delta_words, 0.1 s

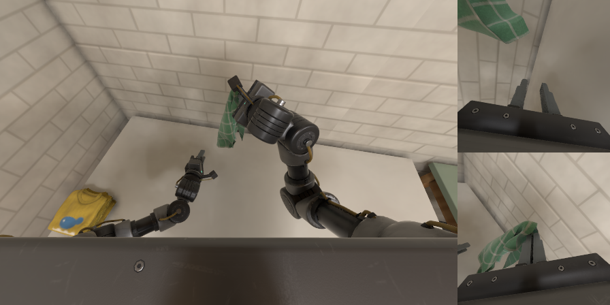R 43 346 429, -20 41 89, 55 -70 45, 2. L -122 673 417, 14 34 93, -4 94 -33, 27. Base. Head 0 57. Camera 1572, 0 84 54, 100 0 0

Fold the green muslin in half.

R left 3 up 1 away 4 cw 1 close 2 L up 8 near 7 tipnear 1 ccw 1 tipright 5 B500500500
